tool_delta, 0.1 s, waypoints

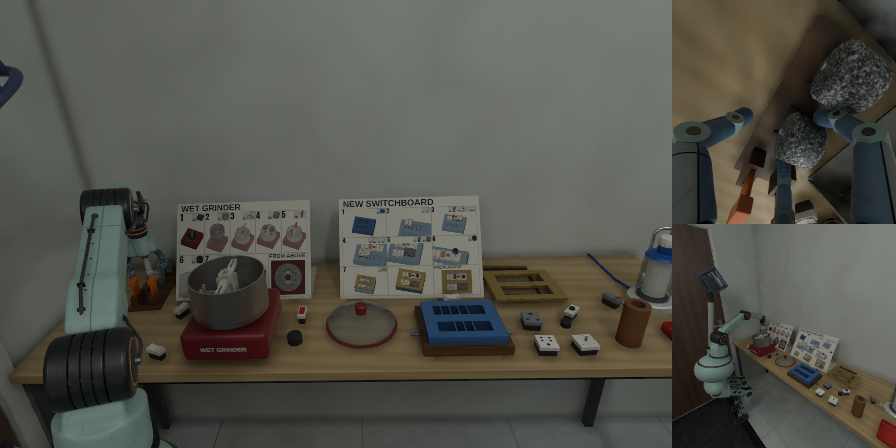R -643 679 1180, 0 100 0, 100 0 5, 77, tips 0 -47 146, 38 24 146, -40 23 146. Base. Camera 724, -2 41 91, 100 5 0

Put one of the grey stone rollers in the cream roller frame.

R501500501500499500494t500499500i498497501m509494502 B500500500
